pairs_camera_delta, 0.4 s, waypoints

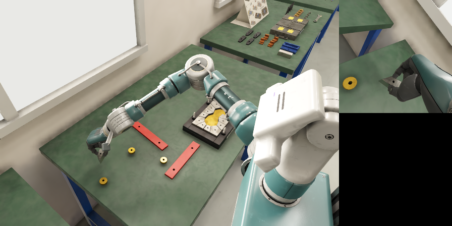R -276 160 955, -2 72 69, -98 -15 12, 8, tips 15 31 124, 16 63 125, 6 44 64, -10 41 57, -21 41 52. Base. Camera 1696, 2 -72 -69

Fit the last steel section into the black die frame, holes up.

position x=+84 y=-54 z=+2 rotation rx=-1.1 ry=+10.6 rz=+10.6 grip=-8 thumb thumb_x=+2 thumb_y=+19 thumb_z=-6 index index_x=+3 index_y=-19 index_z=-7 middle middle_x=+0 middle_y=+1 middle_z=-1 ring ring_x=-1 ring_y=+0 ring_z=+0 little little_x=+0 little_y=+1 little_z=-1 | base forward=+0 left=+0 turn_left=+0.0
